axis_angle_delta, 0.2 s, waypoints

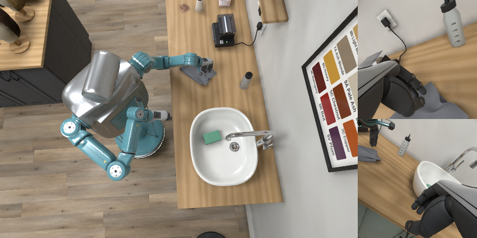R 313 116 1046, -7 12 -99, 76 65 2, 25, tips 15 26 124, 21 66 125, 4 67 125. L 291 552 952, 15 -2 -99, -17 -98 -1, 4, tips 12 -38 121, 24 -54 126, 3 -60 125. Camera 671 -85 2260, -22 20 -95, 75 66 -4

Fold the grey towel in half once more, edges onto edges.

right position: 0.0 0.0 0.0; gripper: 2.5; thumb: 0.0 0.0 0.0; index: 0.0 0.0 0.0; middle: 0.0 0.0 0.0
left position: -1.5 -0.1 0.2; rotation: 0.11 0.04 -0.99 7.2; gripper: 4.7; thumb: 0.0 2.4 0.2; index: 0.1 -2.4 0.1; middle: 0.0 -1.6 0.1
